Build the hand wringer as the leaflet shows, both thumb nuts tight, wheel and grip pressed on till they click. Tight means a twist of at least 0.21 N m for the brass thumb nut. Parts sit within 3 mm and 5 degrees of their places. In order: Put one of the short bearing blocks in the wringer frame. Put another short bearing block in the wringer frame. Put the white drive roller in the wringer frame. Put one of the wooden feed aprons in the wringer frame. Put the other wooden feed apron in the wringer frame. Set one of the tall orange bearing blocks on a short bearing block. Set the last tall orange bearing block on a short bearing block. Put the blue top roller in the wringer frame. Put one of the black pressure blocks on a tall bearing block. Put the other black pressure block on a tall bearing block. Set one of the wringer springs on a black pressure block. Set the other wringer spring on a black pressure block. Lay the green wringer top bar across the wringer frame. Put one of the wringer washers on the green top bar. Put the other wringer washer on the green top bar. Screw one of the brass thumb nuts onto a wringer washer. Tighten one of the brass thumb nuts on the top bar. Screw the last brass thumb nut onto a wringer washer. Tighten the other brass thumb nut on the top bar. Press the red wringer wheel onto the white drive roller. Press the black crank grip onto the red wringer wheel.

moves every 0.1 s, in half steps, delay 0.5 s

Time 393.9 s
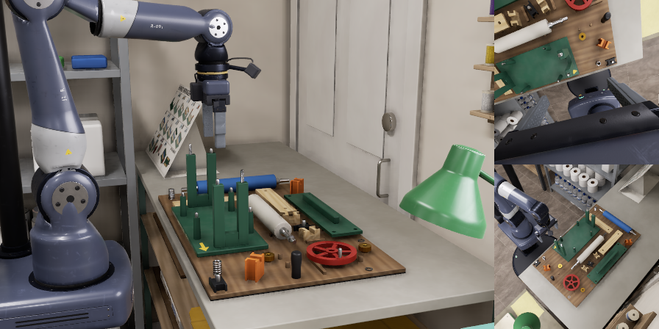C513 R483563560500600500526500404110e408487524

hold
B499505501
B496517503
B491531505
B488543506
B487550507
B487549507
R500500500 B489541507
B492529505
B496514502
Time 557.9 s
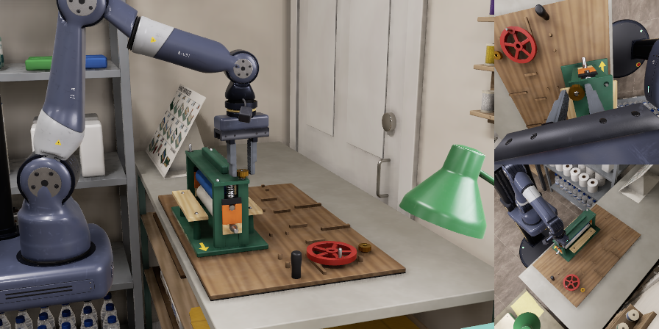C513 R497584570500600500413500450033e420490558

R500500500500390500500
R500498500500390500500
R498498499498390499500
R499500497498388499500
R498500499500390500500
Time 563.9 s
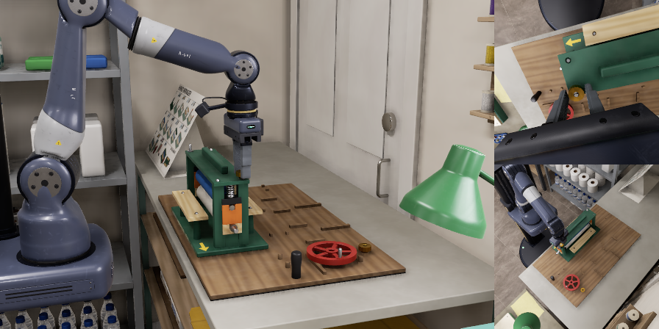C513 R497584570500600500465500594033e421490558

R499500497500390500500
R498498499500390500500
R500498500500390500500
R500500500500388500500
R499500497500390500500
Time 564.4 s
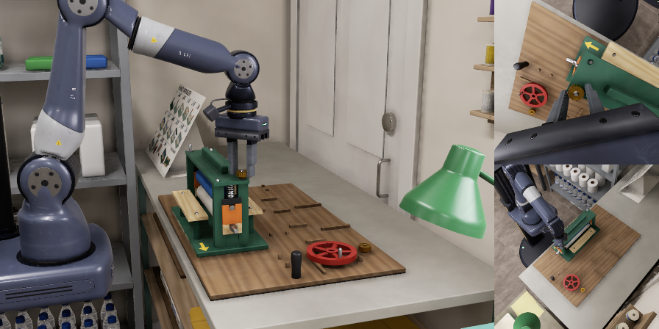C513 R497584570500600500409500542033e421490558

R499500497499390502500
R498498499499388502500
R500500500500390500500
R498500499500390500500
R498500499500390500500
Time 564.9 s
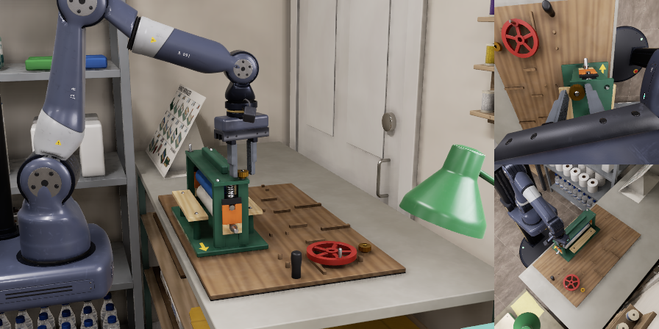C513 R497584570501600500419500442033e420490558

R500498500500390500500
R501498498500390500500
R499500497500390500500
R498500499499390502500
R500498500500388500500
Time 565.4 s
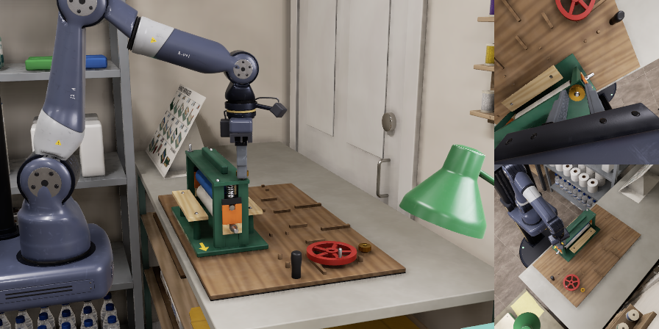C513 R497584570500600500511500401033e420490558

R500500500500390500500
R499500497500390500500
R499500497500390500500
R498498499500388500500
R498498499500388500500
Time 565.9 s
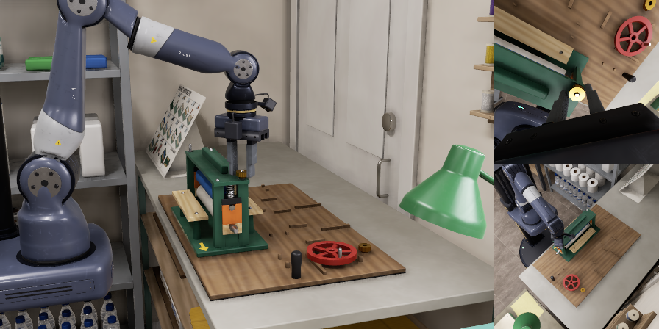C513 R497584570500600500592500461033e420490558

R500498500500388500500
R501500498500416500500
R498500499500460500500
R498500499
hold
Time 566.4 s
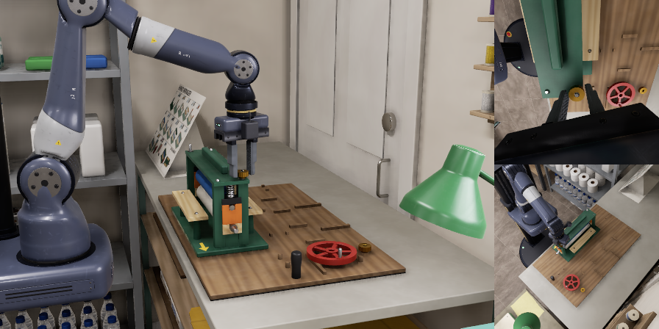C513 R497584570500600500579500561033e420490558

hold
R499498497500500500488
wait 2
R500500500
R500500500500528500500
R500500500500574500492
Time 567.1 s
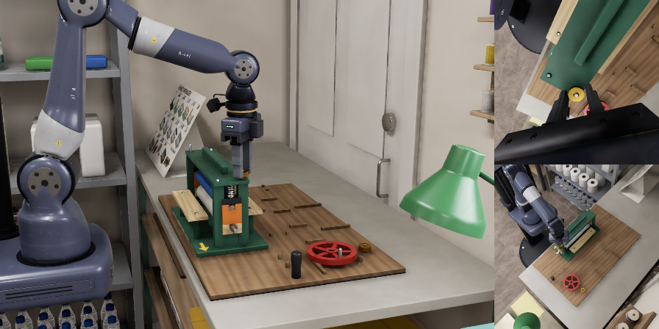C513 R497584570500600500541500591033e421490558

R500500500501604498500
R500500500500614500500
R500500500500616500500
R500500500500616500500
R498500499500614500500
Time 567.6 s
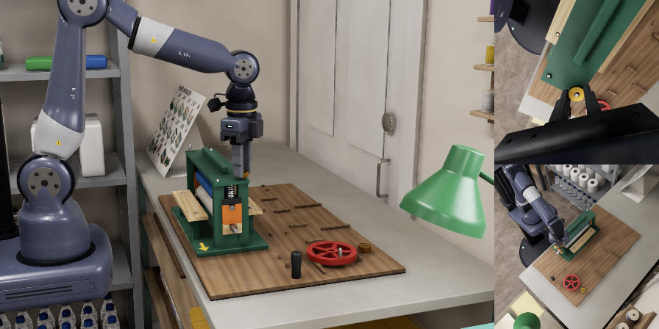C513 R497584570500600500548500588026e421490558

R498500499500616500500
R498500499500616500500
R498500499500618500500
R498500499500618500500
R498500499500616500500
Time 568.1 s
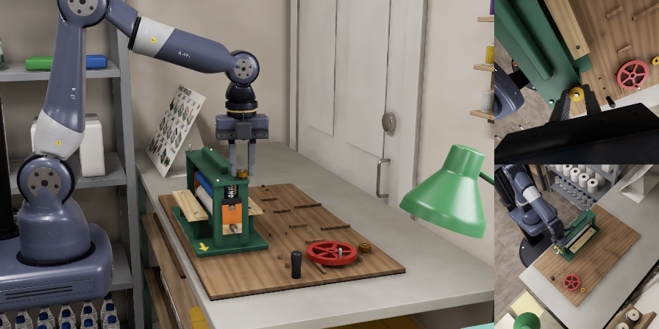C513 R497584570500600500600500501026e421490558

R498500499500616500500
R498500499500616500500
R498500499500616500500
R498500499500618500500
R497500501500616500500
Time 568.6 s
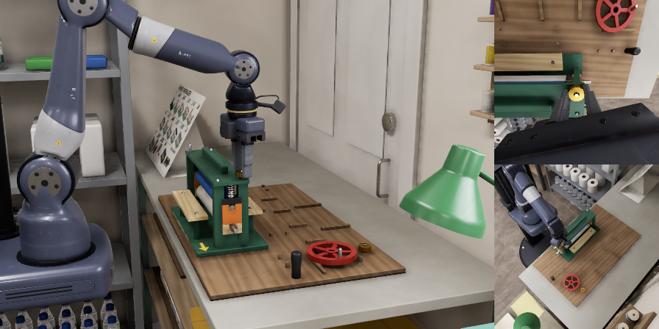C513 R497584570500600500545500411026e421490558

R497500501500616500500
R500500500500618500500
R501500498500618500500
R501500498500616500500
R498500499500616500500
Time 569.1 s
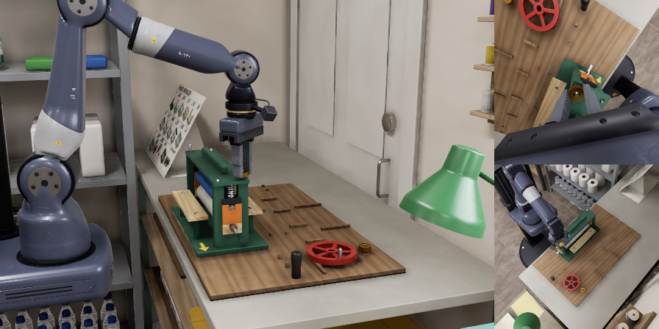C513 R497584570500600500441500419026e421490558

R498500499500590500500
R498500499500546500500
hold
hold
R498500499500522500500
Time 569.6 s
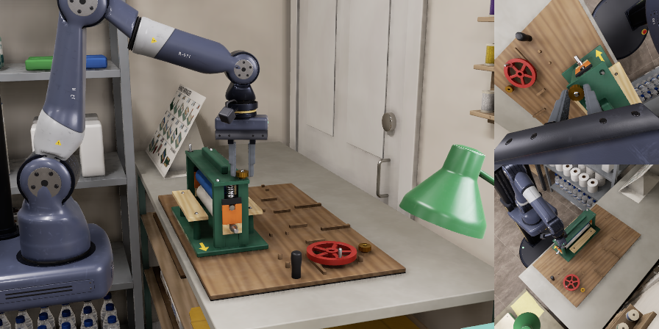C513 R497584570500600500401500516028e421490558

R498500499500538500500
R498500499500526500500
R498500499500510500500
hold
hold
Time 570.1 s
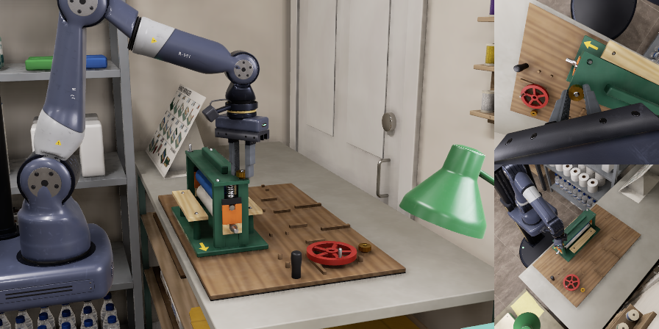C513 R497584570500600500416500554026e421490558

R498500499500502500510
R498500499500502500507
hold
hold
R500488500500500500504
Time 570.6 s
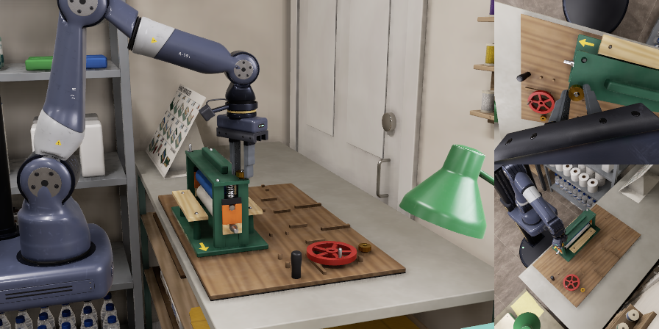C513 R497584570500600500426500568027e421490558

R500472500
R511460498500490500500
R534454495500472500500
R561468495500452500500
R589494494500434500500
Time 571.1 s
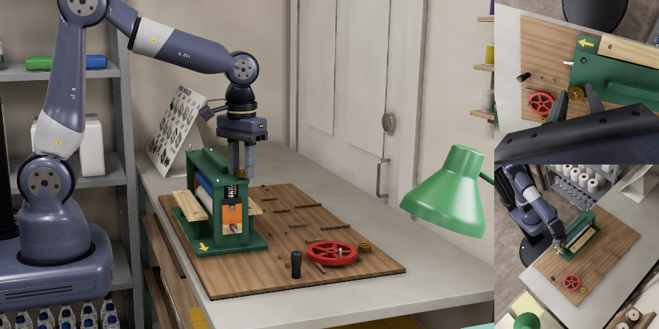C513 R497584570500600500427500568034e421490558

R603520492500428500500
R603534492500430500500
R598542493501432498500
R598550493501434498500
R594556493501438498500
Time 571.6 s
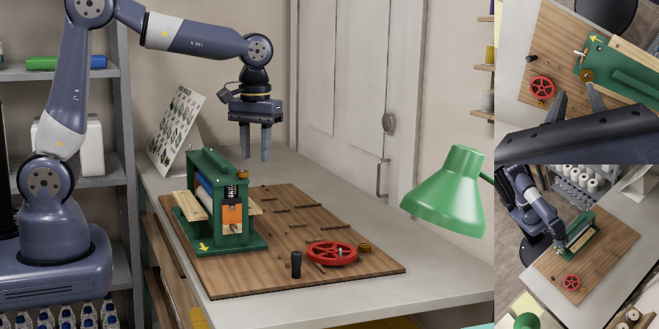C513 R507575569500600500411500546038e424491558

R592560493501440498500
R587566493501442498500
R583572494501446498500
R574576495501452498500
R568580495501456498500
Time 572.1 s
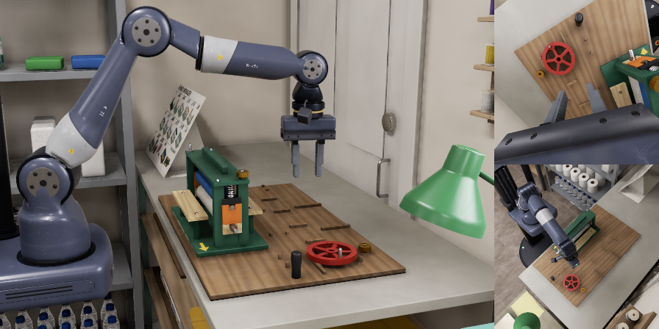C513 R535586568500600500402500483038e450505559

R555578494501466498500
R539570497498482499500
R522546499499494497500
R506520500501498498500
hold
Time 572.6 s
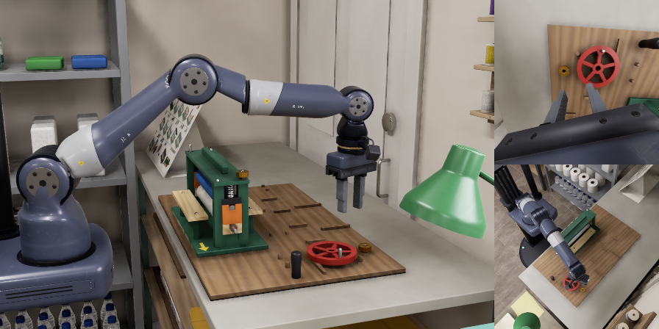C513 R558606566499600501423500436038e473529559

hold
R498500499
R498510499
R496528499
R494538498
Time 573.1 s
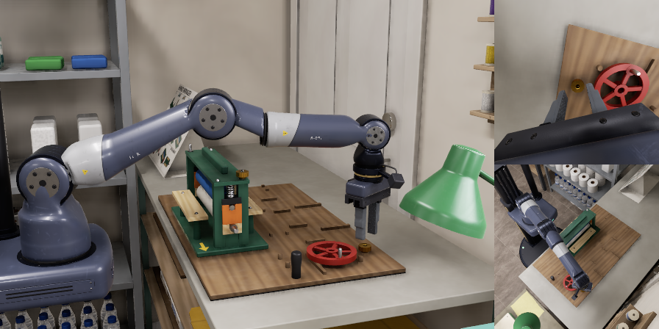C513 R565619566500600501432500427038e482547559

R496530499
R498518499
R500506500
R498500499
hold
R498498499500500500486
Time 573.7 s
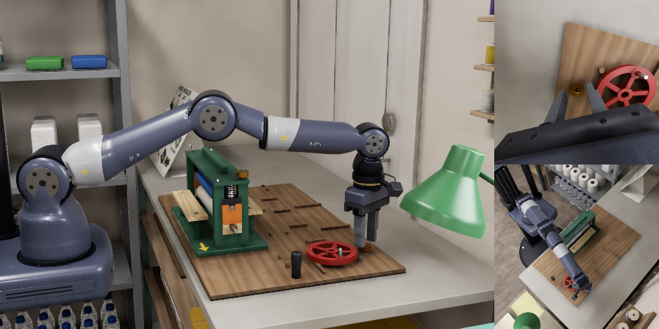C513 R565624566500600501432500427038e482548559

hold
hold
hold
hold
R498498499500500500496
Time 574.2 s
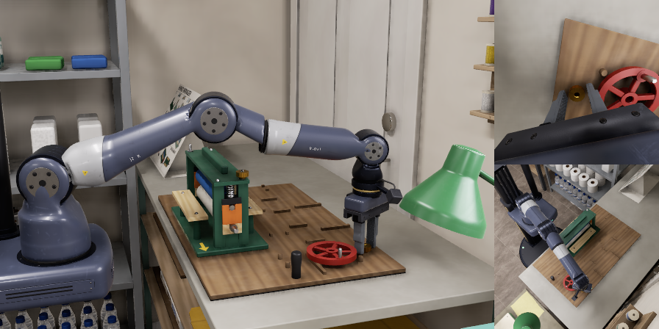C513 R565627566500600501432500427038e482548559

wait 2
R498476499
R496454501500496500500
R486440510500484500500
R472440520500466500500
R455442531500438500500
R439446540500414500500
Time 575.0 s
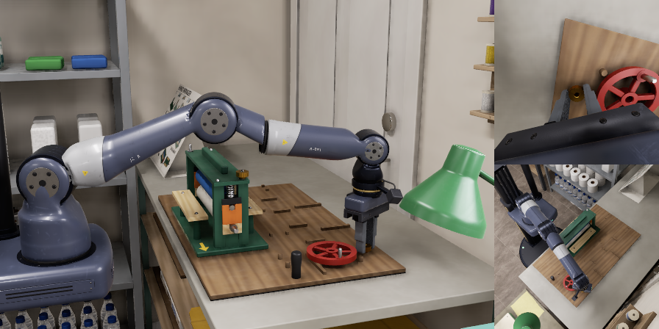C513 R565627566500600500432500427027e483549559

R431450545500402500500
R427452550500400500500
R425456549500402500500
R424456551499402502500
R421456554499400502500
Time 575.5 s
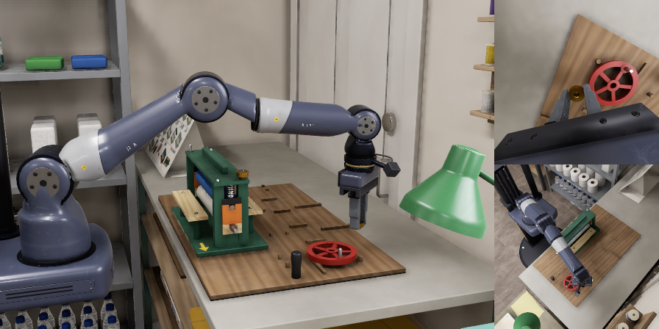C513 R560613570500600500455500411027e477536561

R421458554499402502500
R419460554502400501500
R419462554502400501500
R419462554500402500500
R418462556500400500500
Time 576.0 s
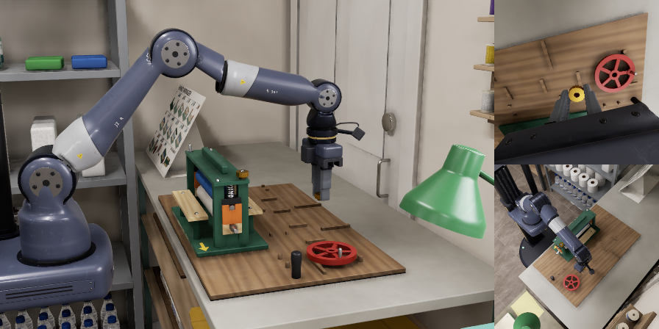C513 R540600583500600500545500411027e460514567

R419464554499402502500
R418464556499400502500
R418466556502402501500
R416466555502402501500
R416468555500402500500
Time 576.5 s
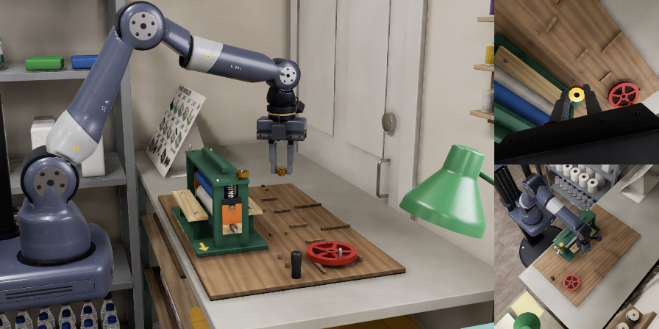C513 R518589599500600500599500485027e442501571

R418470556500400500500
R419474554501400503500
R419476554501402503500
R420478556500402500500
R421482554500404500500
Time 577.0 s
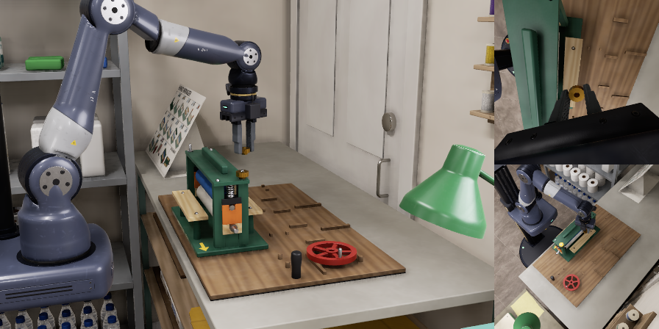C513 R495580614500600500570500571027e426494572

R436494543502430501500
R451502531502458501500
R475502516501482503500
hold
R501498498500500500500
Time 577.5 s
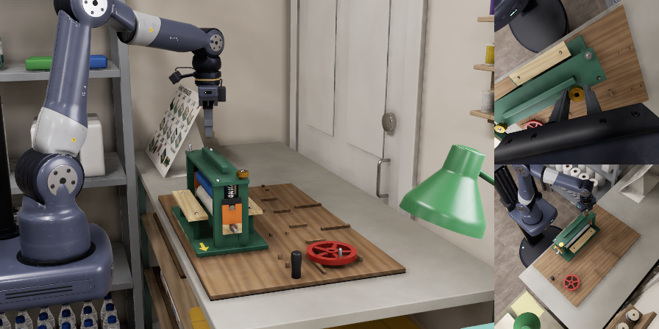C513 R473573630500600500482500598027e415490572

hold
hold
hold
hold
hold
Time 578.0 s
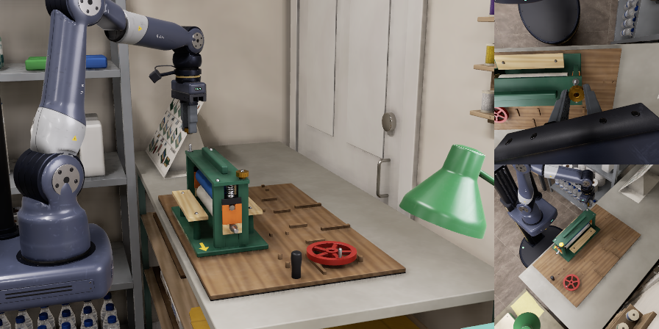C513 R462573638499600500447499585027e411490573

R501500496
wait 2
R499498497
hold
R499506497
R499522497
R499528496
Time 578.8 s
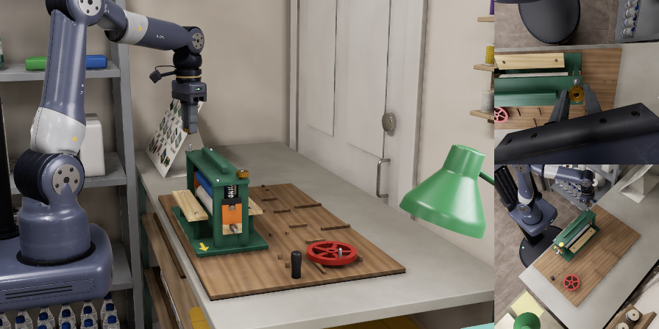C513 R462573638500600500447500585027e411490573

R499524496
R499516497
R499514497
R499512497
R499512497
R501514498
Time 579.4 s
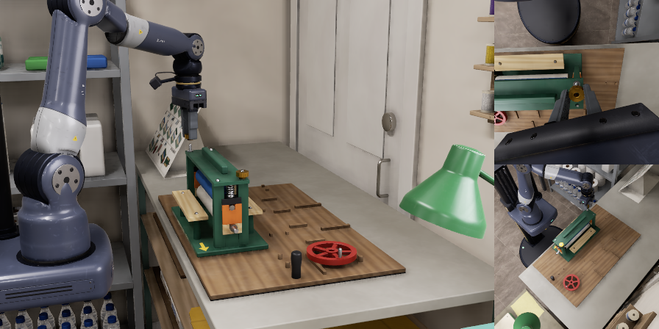C513 R462577637500600500447500585027e412490574

R501514498
R499510497
hold
hold
R499500497499548502500
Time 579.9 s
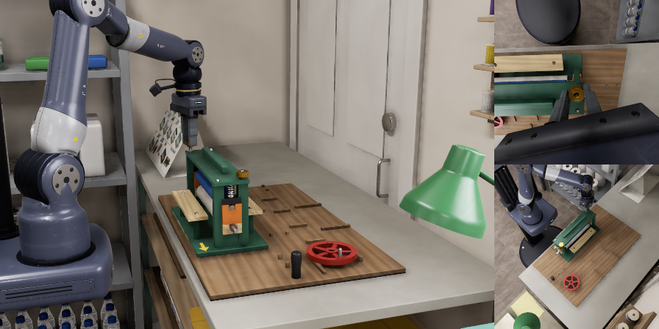C513 R461582637500600500447500585027e413491575

R499500497499598502500
R499500497500614500500
R499500496500616500500
R499500496498614499500
R499500496498616499500
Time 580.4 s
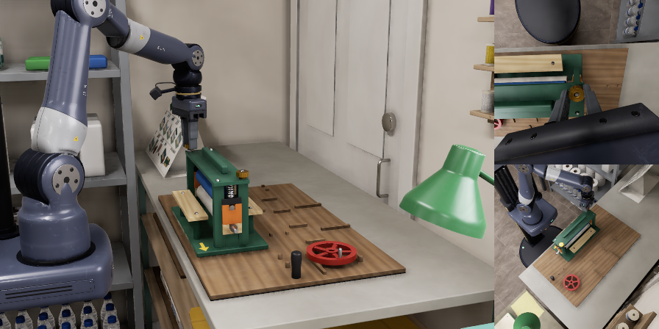C513 R461583637500600500452500588027e413491576

R499500496499616502500
R499500496499614502500
R499500496497616501500
R499500496497618501500
R498500495497616501500
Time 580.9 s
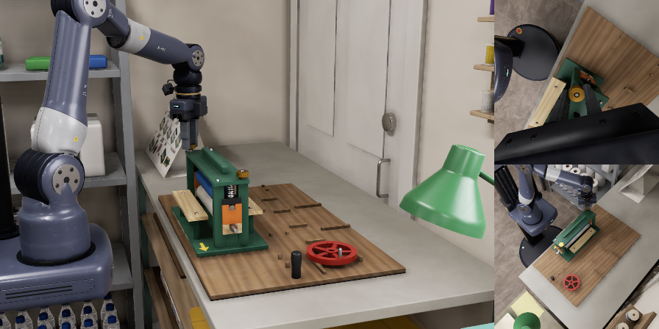C513 R461583637500600500554500584027e413491576

R498500495498614499500
R498498495500614500500
R498498495499614502500
R498498495499616502500
R498498495499616502500
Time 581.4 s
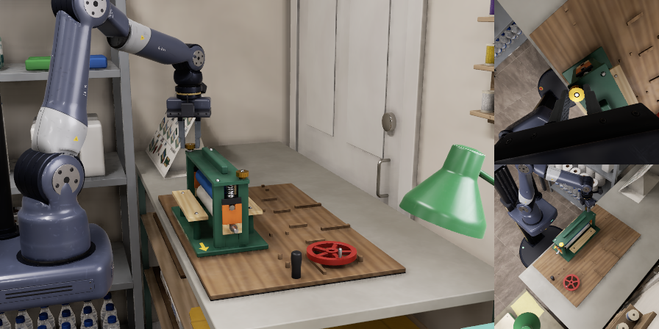C513 R462583638499600500599501488027e413491576

R498498495500616500500
R497498497498616499500
R497498497497616501500
R497498497499614502500
R497498497500616500500
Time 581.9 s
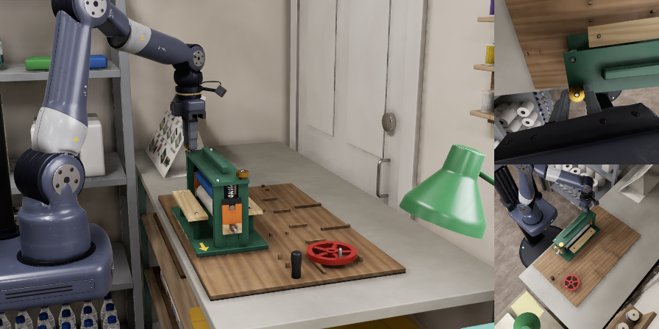C513 R462583637499600500535501406027e413491576

R497498497500616500500
R497498497500614500500
R499498497500614500500
R499498497499616502500
R499498497499608502500
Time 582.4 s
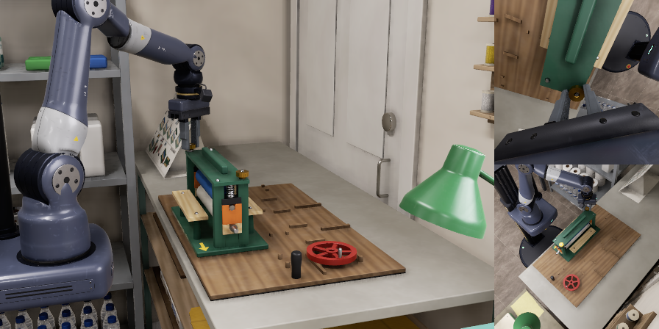C513 R462584637499600500424500435027e413491576

R499498497500566500500
R499498497500524500500
hold
hold
R499498497500500500510
